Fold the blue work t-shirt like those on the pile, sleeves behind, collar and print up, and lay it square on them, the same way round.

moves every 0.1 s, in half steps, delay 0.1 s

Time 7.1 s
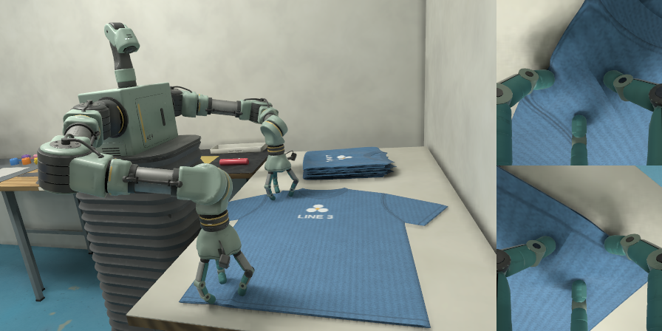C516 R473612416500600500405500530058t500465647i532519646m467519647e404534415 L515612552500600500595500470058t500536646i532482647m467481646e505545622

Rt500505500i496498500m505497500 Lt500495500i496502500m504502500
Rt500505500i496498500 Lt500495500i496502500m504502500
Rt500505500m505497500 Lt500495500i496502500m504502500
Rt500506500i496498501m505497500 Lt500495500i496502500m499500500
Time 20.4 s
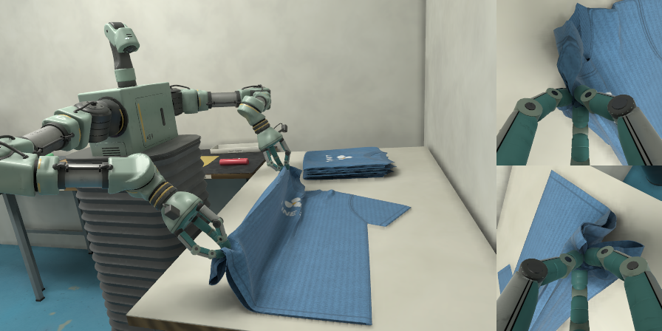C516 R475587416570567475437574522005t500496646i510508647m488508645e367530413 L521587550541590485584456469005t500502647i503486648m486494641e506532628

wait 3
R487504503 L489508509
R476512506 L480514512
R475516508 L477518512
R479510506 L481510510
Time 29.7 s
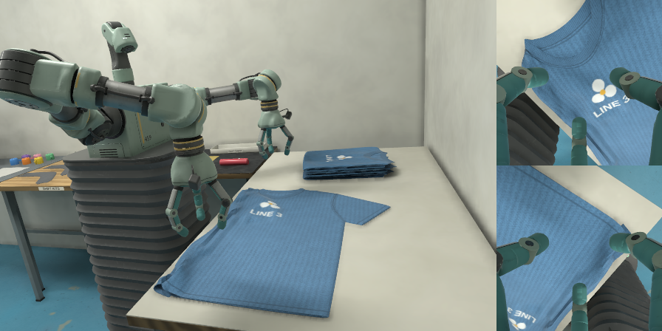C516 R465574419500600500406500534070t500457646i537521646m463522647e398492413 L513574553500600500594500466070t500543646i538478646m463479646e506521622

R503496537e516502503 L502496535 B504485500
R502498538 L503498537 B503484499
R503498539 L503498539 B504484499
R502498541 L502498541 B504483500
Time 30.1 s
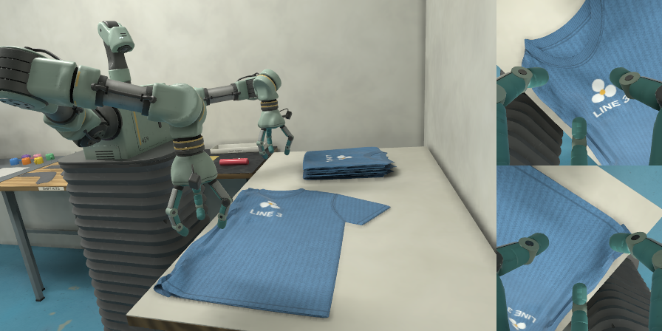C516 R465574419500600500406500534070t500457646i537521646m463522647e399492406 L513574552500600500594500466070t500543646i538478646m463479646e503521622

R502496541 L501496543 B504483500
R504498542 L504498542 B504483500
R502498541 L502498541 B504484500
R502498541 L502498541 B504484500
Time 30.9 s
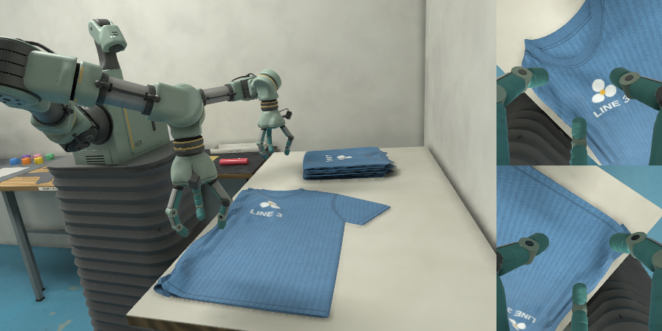C516 R465574419500600500406500534070t500457646i537521646m463522647e403489396 L513574553500600500594500466070t500543646i538478646m463479646e497520621

R501498530 L502498528 B503488500
R501496527 L502498525 B503489500
R501496524 L501498524 B502491499
R502496520 L499498520 B501493500
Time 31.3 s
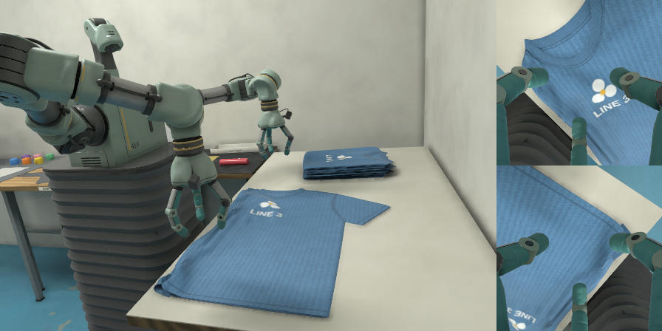C516 R465574419500600500406500534070t500457646i537521646m463522647e405488392 L513574553500600500594500466070t500543646i538478646m463479646e494520620

R500498516 L499498517 B501495500
R498496512 B501496500
L500498506
hold
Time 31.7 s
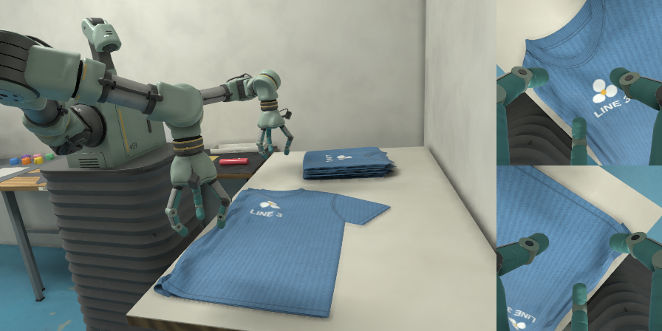C516 R465574419500600500406500534070t500457646i537521646m463522647e406488391 L513574553500600500594500466070t500543646i538478646m463479646e492520620

R499498502
hold
hold
hold
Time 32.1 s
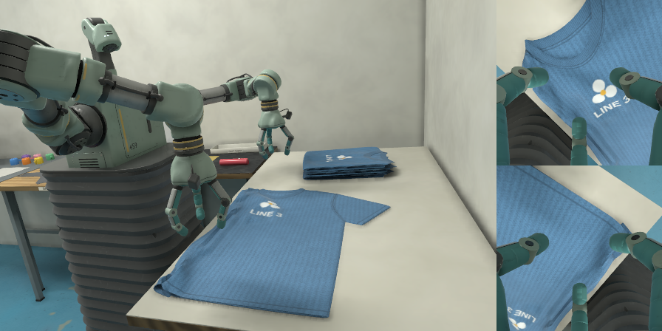C516 R465574419500600500406500534070t500457646i537521646m463522647e406488391 L513574553500600500594500466070t500543646i538478646m463479646e492520620

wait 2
R495496496500502500500
R493492489498504499500
R490488481498506499500
R486484473498508499500
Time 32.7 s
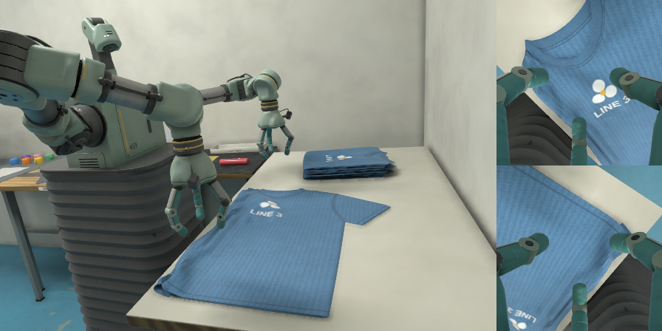C516 R465573418500600500406500535070t500457646i537521646m463522647e405488391 L514574553500600500594500466070t500543646i538478646m463479646e492520620

R483480465498512499500
R479478459496516499500
R475474453496518499500e463488495
R470472446497520497500e457488495
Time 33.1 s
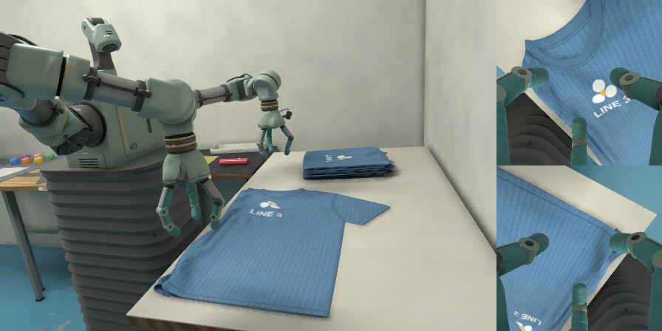C516 R462571413501600499409501541070t500457646i537521646m463522647e400487389 L513574553500600500594500466070t500543646i538478646m463479646e492520620

R464470441498522499500e447490492
R456470440500526497500e441494492
R452472439500528497500
R448474441503528497500
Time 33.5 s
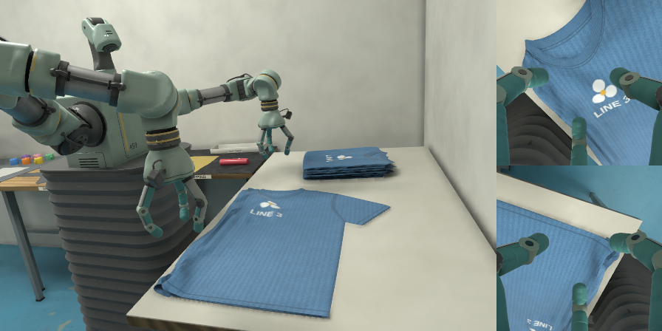C516 R457566403502600497415503553070t500457646i537521646m463522647e390485388 L513574553500600500594500466070t500543646i538478646m463479646e492520620

R445476441504530498500
R441478445507530498500e428516492
R437484450508530496500e427520494
R438490458512530495500e427528494
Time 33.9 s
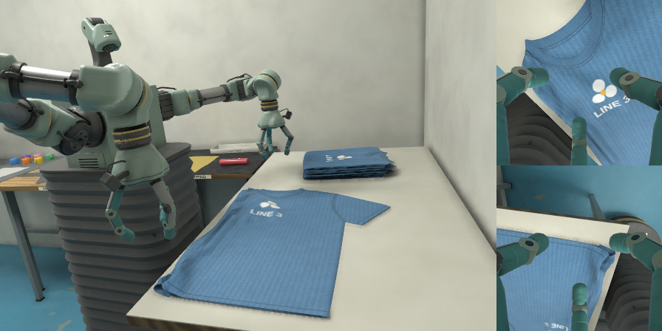C516 R447562392504600499426503567070t500457646i537521646m463522647e376488386 L513574553500600500594500466070t500543646i538478646m463479646e492520620

R439498464517530496500e431538492
R442504472519528495500e437548491
R447512482521526497500e441556492
R455518491524524497500e450566492
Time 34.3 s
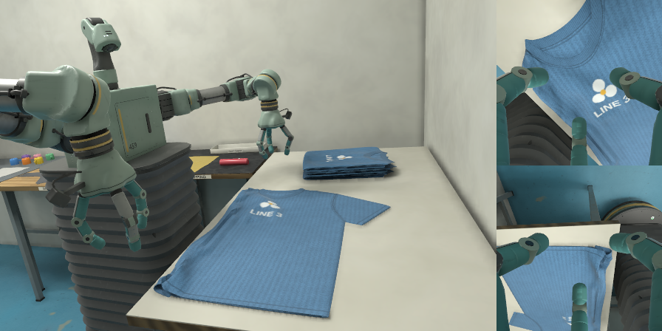C516 R436562385508599510441497581070t500457646i537521646m463522647e359498384 L513574553500600500594500466070t500543646i538478646m463479646e492520620

R463524503527522496500e460572492
R474526512529518496500e471578491
R484530523532512496500e481582492
R494530532532508496500e491584492
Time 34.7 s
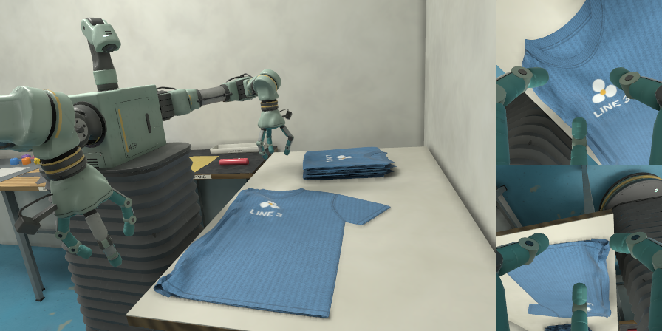C516 R431565385513597523451486586070t500457646i537521646m463522647e353508383 L513574553500600500594500466070t500543646i538478646m463479646e492520620

R506532539532504496500
R518532541528498495500
R529536537524494494500e531584492
R541540532518488491500e542570494
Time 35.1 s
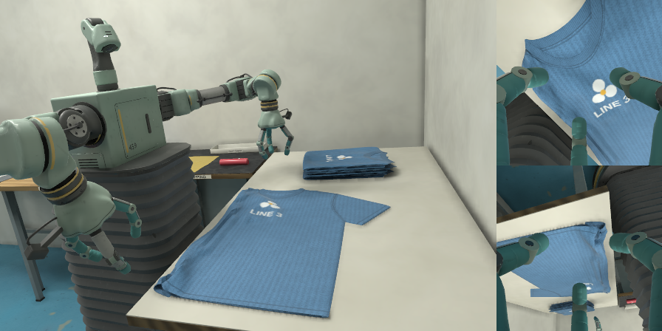C516 R432571391516590540453471584070t500457646i537521646m463522647e354524382 L513574553500600500594500466070t500543646i538478646m463479646e492520620

R551542527511484491500e555556494
R563542527503480490500e568562494
R568538528499478492500e578550495
R572532529496476492500e583540497
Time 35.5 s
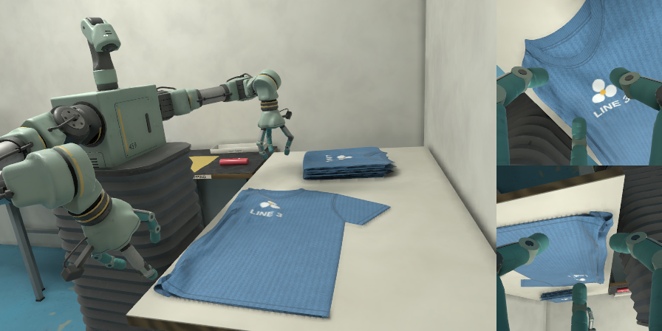C516 R441579396517585550444467576070t500457646i537521646m463522647e362535381 L513574553500600500594500466070t500543646i538478646m463479646e492520620

R574524531494474492500e589532499
R576518530491474492500e591518501
R576514527485472493500e592504502
R576510525482472493500e593496505
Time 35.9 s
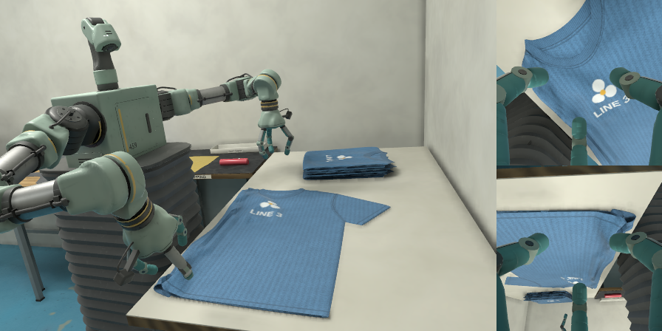C516 R454584401513586550432472567070t500457646i537521646m463522647e376541380 L513574553500600500594500466070t500543646i538478646m463479646e492520620

R573506522480472493500e593488508
R571500518477472493500e589480509
R567494514474472494500e585470511
R563488512473474495500e585466514
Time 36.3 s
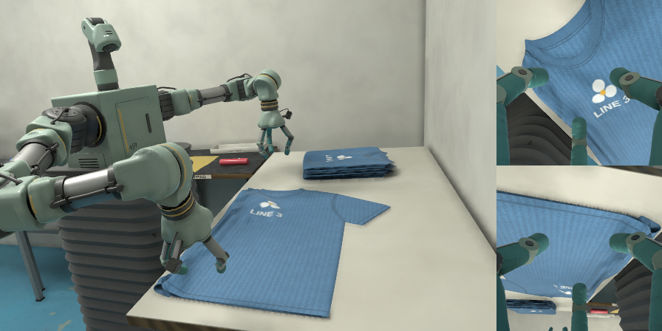C516 R467586404508591541420481557070t500457646i537521646m463522647e392539381 L513574553500600500594500466070t500543646i538478646m463479646e492520620

R559484513474476497500e578462516
R555480515474478499500e575458519
R551476517476482501500e576454522
R547472519477484502500e569456524
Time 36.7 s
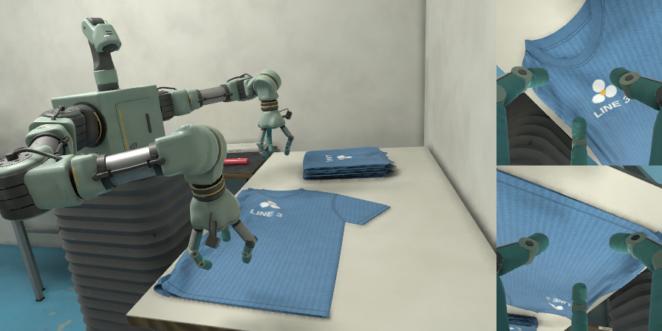C516 R479585406505596527412491546070t500457646i537521646m463522647e405532383 L513574553500600500594500466070t500543646i538478646m463479646e492520620

R541470519479486500500e562454523
R536468517480488502500e556456524 Le501502498
R531470513480492502500e548456524
R526472509483494501500e543462523
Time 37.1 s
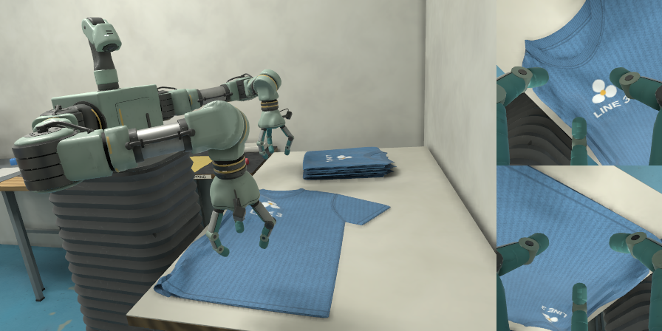C516 R487580408502599514408496538070t500457646i537521646m463522647e416524387 L513574553500600500594500466070t500543646i538478646m463479646e492520620

R522474508484494500500e537468521
R519476505486494501500e530468520
R513480506489496501500
R509486502492498501500
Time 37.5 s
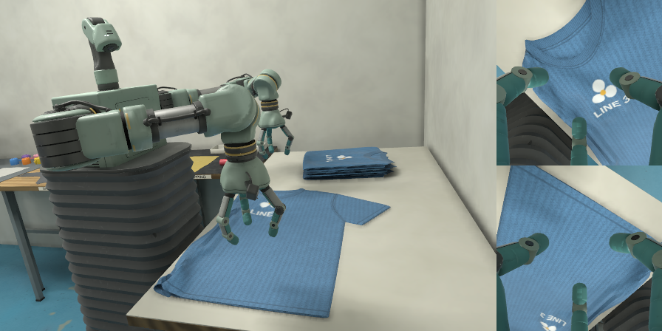C516 R491576410500600504406499535070t500457646i537521646m463522647e422517390 L514574553500600500594500466070t500543646i538478646m463479646e492520620

R504488501
R500492500497498500500
hold
R499496502498500499500
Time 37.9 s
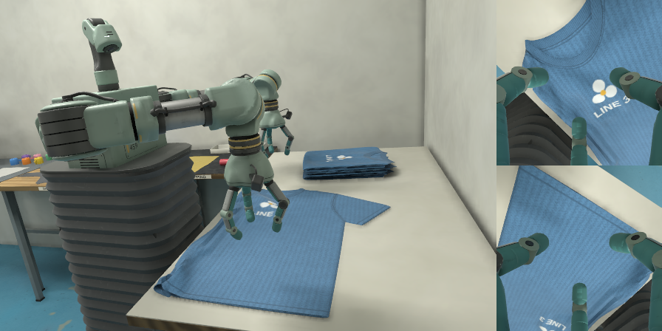C516 R493574410500600501406500534070t500457646i537521646m463522647e424515392 L513574553500600500594500466070t500543646i538478646m463479646e492521620

R499498502
hold
hold
R498514499 L517514496
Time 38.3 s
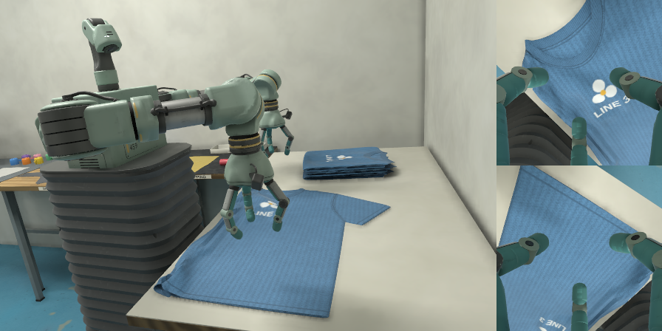C516 R493574410500600500406500534070t500457646i537521646m463522647e424515392 L513574553500600500594500466070t500543646i538478646m463479646e492521620

R501540498 L547540490
R505562497 L573562485
R510570498 L579570483
R510568498 L575566482
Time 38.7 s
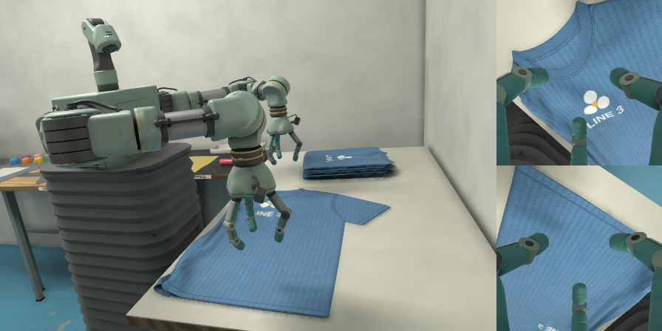C516 R494581409500600500406500534070t500457646i537521646m463522647e425518392 L522581551500600500594500466070t500543646i538478646m463479646e494523617

R506562500 L567562486
R503558500 L560558488
R503554500 L554556488
R503552500 L547552490
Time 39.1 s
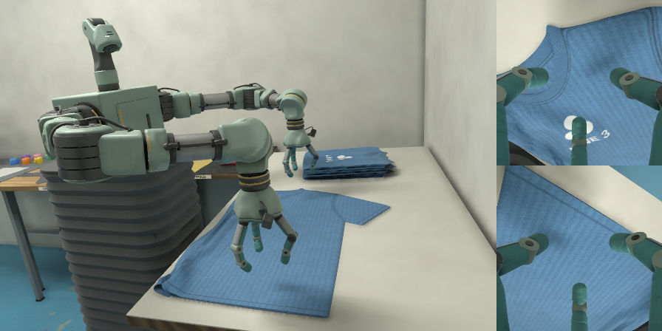C516 R495593409500600500406500534070t500457646i537521646m463522647e426525393 L534593548500600500594500466070t500543646i538478646m463479646e498529610

R503548500 L542548491
R503544500 L535542493
R501540498 L528540495
R500536500 L519536495
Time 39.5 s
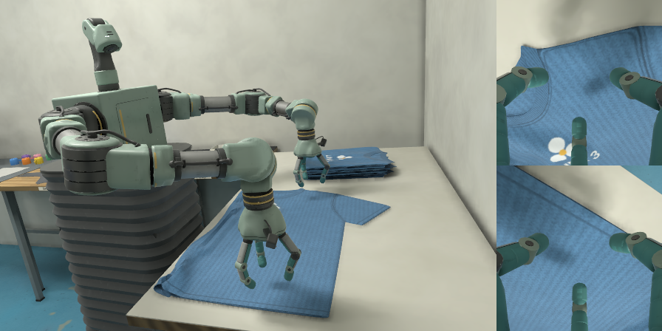C516 R496602409500600500406500534070t500457646i537521646m463522647e428530394 L542602547500600500594500466070t500543646i538478646m463479646e500534603

R499534502 L514534496
R499530502 L508528496
R497526500 L503526500
R497522500 L499522502500500500500
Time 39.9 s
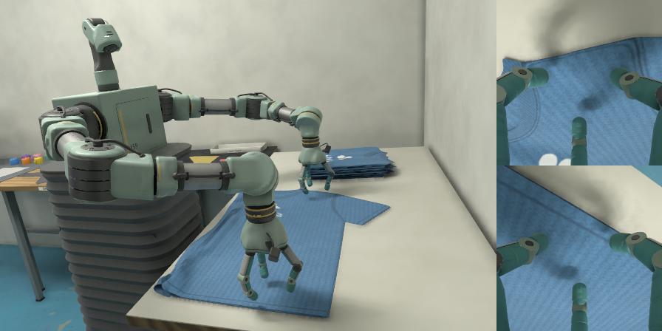C516 R497608409500600500406500534070t500457646i537521646m463522647e428534395 L545608546500600500594500466070t500543646i538478646m463479646e500537600

R497518500 L499518502
R499514502 L500514500
R499512502 L497512500
R499508502 L497508500
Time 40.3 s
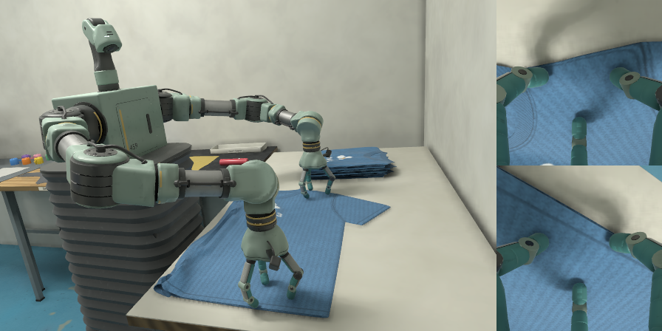C516 R497612409500600500406500534070t500457646i537521646m463522647e428537395 L545612546500600500594500466070t500543646i538478646m463479646e500540599

L497504500
R497504500m500499500 Lm499500500
Ri500500501
Rm499499500 Lm499499501
hold
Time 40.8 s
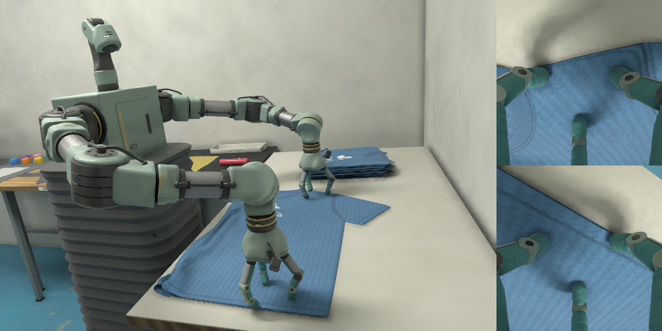C516 R497612409500600500406500534070t500457646i537521646m463522646e429537395 L545613546500600500594500466070t500543646i538478646m463479646e500540599

Li499500501
Ri499500501m500499501 Lm500500501
Rt500504500i496498500m504497500 Lt500495500i496502500m504502500
Li496503500m504503500
Rt500505500i496498500m504497500 Li496503500m504503500
Rt500504500i496498500m504498500 Lt500495500i496503500m504503500
Rt500505500m504498500 Li496502500m504502500
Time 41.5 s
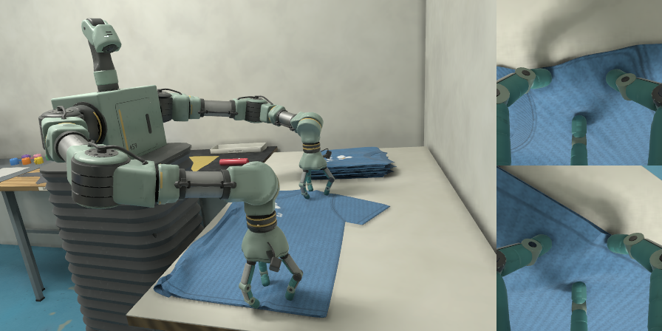C516 R497612409500600500406500534064t500460646i535520646m465520646e429537395 L545612546500600500594500466063t500539646i535480647m466480646e500540599

Rt500504500i496498500m504498500 Lt500495500i496502500m504502500
Rt500504500i496498500m504498500 Lt500496500i496502500m504502500
Rt500504500m504498500 Lt500496500i496502500m504502500
Rt500504500i497498500m504498500 Lt500496500i496502500m504502500
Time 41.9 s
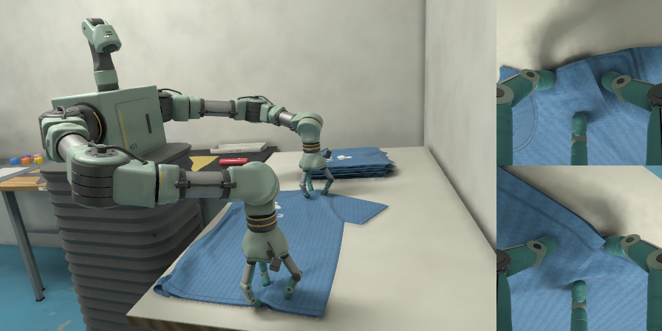C516 R497612409500600500406500534057t500465646i532519646m468518646e429537395 L545612546500600500594500466054t500534646i531482647m469482646e500540599

Rt500504500i497498500m500501500 Lt500496500i496502500m504502500
Rt500504500m499501500 Lt500496500i496502500m504502500
Rt500504500i497498500 Lt500496500i496502500m504502500
Rt500504500 Lt500496500i496502500m504502500
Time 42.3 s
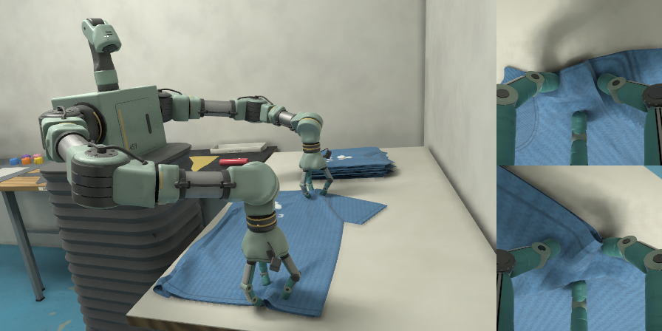C516 R497612409500600500406500534051t500470646i529517646m469518646e429537395 L545612546500600500594500466046t500529646i527485646m472484646e500540599

Rt500504500i497498500 Lt500496500i496502500m504502500
Rt500504501i497498501 Lt500496500i496502500m499500500
Rt500504501 Lt500496500i496502500
Rt500505500i497498501 Lt500496500i496502500
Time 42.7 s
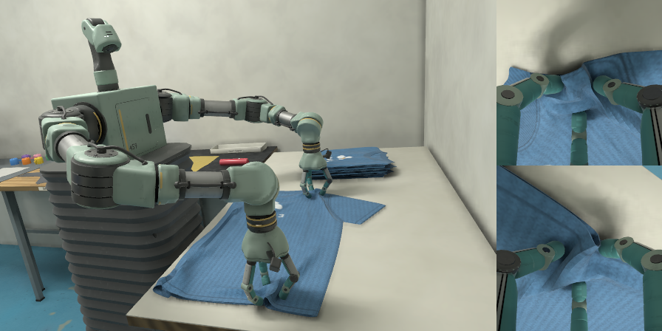C516 R497613409500600500406500534046t500475647i526516646m468518646e429537395 L545612546500600500594500466038t500525646i522487646m474485646e500540599

Rt500506499i496498500 Lt500496500i496503500
Rt500506499i496497500 Lt500496500i496503500
Rt500505500i496497500 Lt500496500i496503500
Rt500504500 Lt500496500i496502500
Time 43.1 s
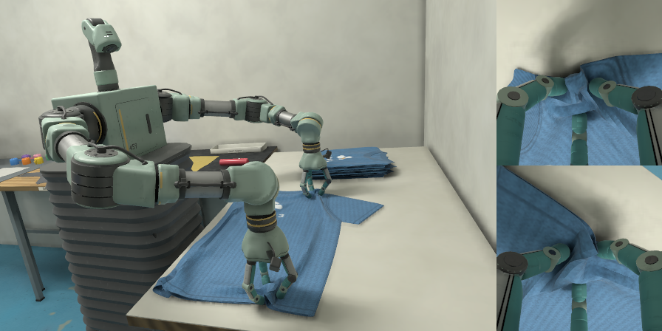C516 R497612409500600500406500534039t500481646i523514646m468518646e429537395 L545613546500600500594500466032t500520646i518489646m472484646e500540599

Rt500504500i497498500 Lt500496500i496502500
Rt500504500i497498500 Lt500496500i496502500
Rt500504500 Lt500496500i496503500
Rt500504500i497498500 Lt500496500i496503500
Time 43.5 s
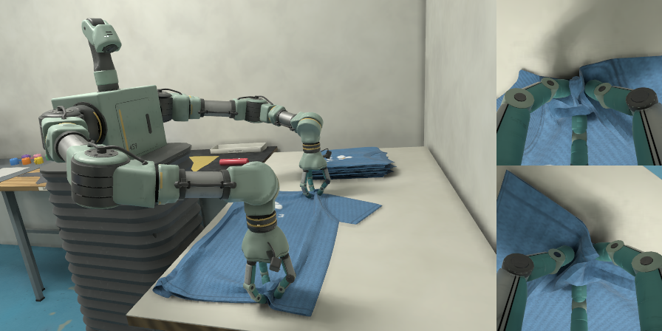C516 R497612409500600500406500534033t500486646i519511646m468518646e429537395 L545613546500600500594500466026t500515646i514492646m472484646e500540599

Rt500504500 Lt500496500i496503500
Rt500504500i497498500 Lt500496500i496503500
Rt500504500i497498501 Lt500496500i496503500
Rt500504500 Lt500495500i495503500
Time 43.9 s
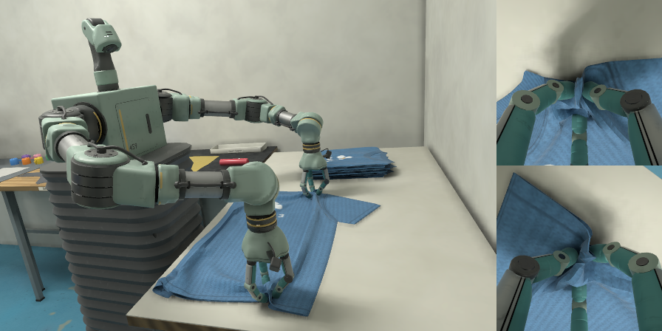C516 R497612409500600500406500534028t500490646i516510646m468519646e429537395 L545612546500600500594500466020t500511647i510494647m472484646e500540599

Rt500505500i497498500 Lt500495500i497502500
Rt500505500i496497500 Lt500493497i491506495m509504498
Rt500505500 Lt500483490i479513485m521512492
Rt500500499i496496500 Lt500475483i470519474m530517484
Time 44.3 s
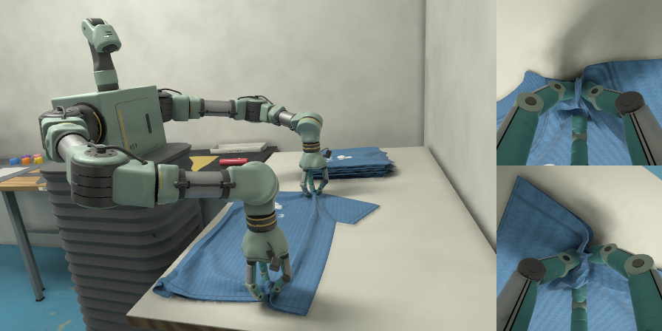C516 R497612409501600500406501534024t500494647i514509647m468519646e429537395 L545612546500600500594500466018t500509648i508494648m473485646e500540599

Rt500507496i492494496m508495498 Lt500475483i469520473m526515485
Rt500517490i481488488m520488493 Lm518510489
Rt500525484i473483478m530483486
Rt500525483i472481477m527485486
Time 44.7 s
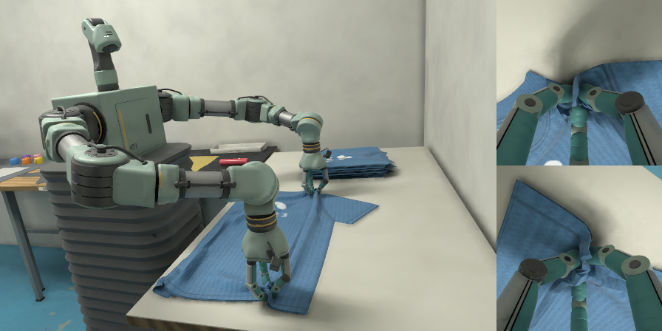C516 R497612409500600500406500534017t500496646i511509646m473515645e429537395 L545612546500600500594500466004t500507646i506492647m488493641e500540599

Rt500524484i471480477m518490491
Rm513493494
Rm513493493
Rt500524484
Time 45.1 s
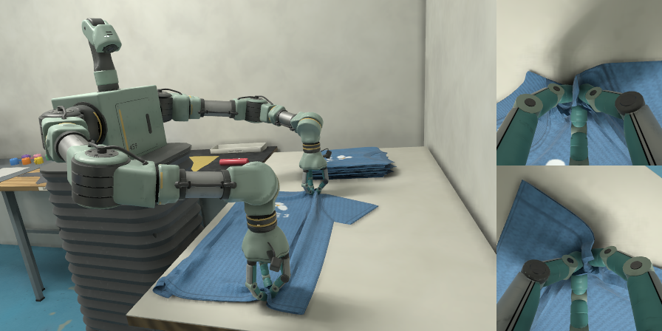C516 R497613409500600500406500534006t500499646i511511646m486508641e429537395 L545612546500600500594500466004t500507646i506492647m488493641e500540599

Ri471479477
Rm514492492
Rt500524483
Ri470478477
hold
R496496499 L496496502
R493484499 L495484503
R492470501500500503500 L493470505
R492460501i470478476 L493458505
R487452503t500525483 L491452505502500501500
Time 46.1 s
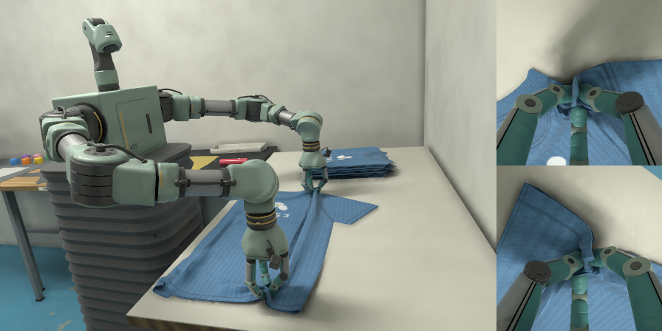C516 R496611409500600500406500534006t500499646i511511646m486508641e428536395 L545611546500600500594500466004t500506646i506491647m489493641e500539600

R487450503502500501500 L488450505500500503500
R485446503500500503500 L485448506t500477485
R483446504502500504500 L484446507500500503500
R479442506500500506500 L481444507502500504500
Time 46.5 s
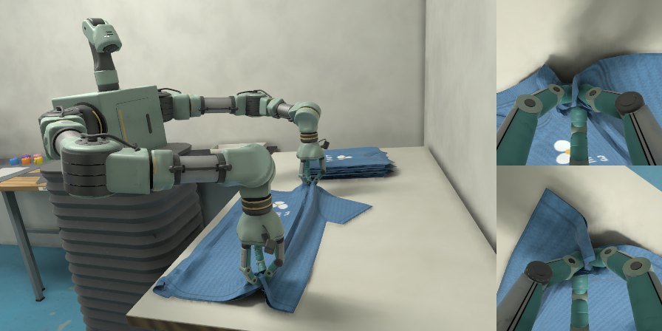C516 R494601409498600501406498534006t500499646i511512647m486509641e427530393 L543601547499600500594501466004t500506646i506491647m489493641e500533602

R478442508502500504500 L479442509
R475440508503500505500 L477440509502500504500
R471440510502500507500 L473440511502500504500
R468438510502500507500 L470438511502500507500t500477485
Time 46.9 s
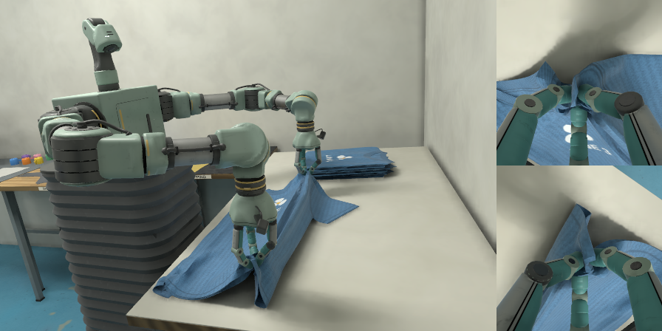C516 R491593411496600502406496534006t500500646i511512647m486509641e425525392 L540593548497600501594503466004t500506646i506491647m489493641e500529604

R466438513502500507500 L466440513502500507500
R463440513504500508500 L464440514502500507500
R460440513504500508500 L460442513502500507500
R457442514502500510500 L459442515502500507500
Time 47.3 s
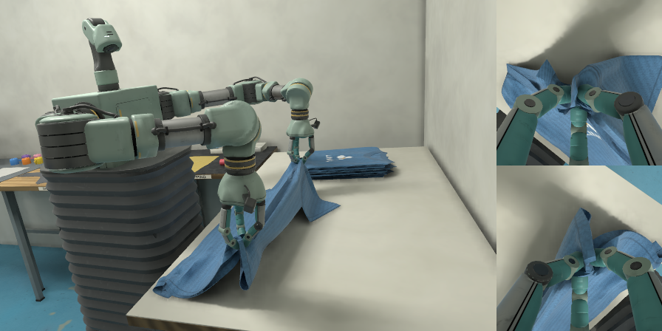C516 R486582413492600503406491534006t500500646i511512647m486509641e422519390 L534582550493600502594507466004t500506646i506491647m489493641e499523607

R454444514504500511500 L456444515504500508500
R452446517504500511500 L455446517504500508500
R450448518504500511500 L450448518504500508500
R448452519504500511500 L449452520504500508500
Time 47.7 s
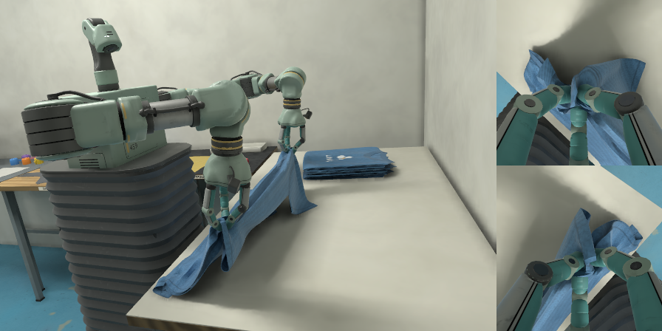C516 R478573415486599505407485533006t500500646i511512647m486509641e419513389 L527573552489599504593512466004t500506646i506491647m489493641e497517611

R446454520504500511500 L446454520504500508500
R444456520504500511500 L445456519504500508500
R445460519504500511500 L444458520502500510500
R442464519505500512500 L444462520502500510500
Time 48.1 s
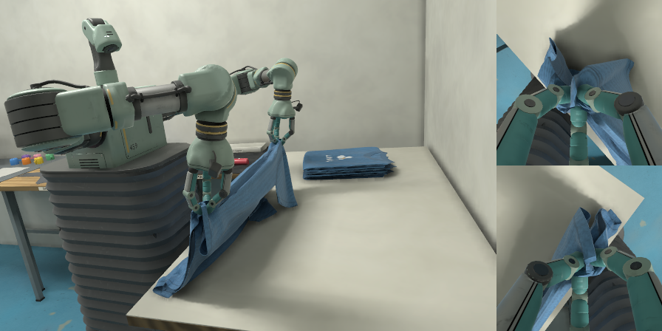C516 R469565419480598507408479533006t500500646i511512647m486509641e415509388 L518565556484599506593517467004t500506646i506491647m489493641e494513615

R442466519505500512500 L442466519504500511500
R441470521504500514500m515491491 L442470519505500509500
R444472520504500514500 L442472519505500509500
R444476520504500511500 L444476520502500510500
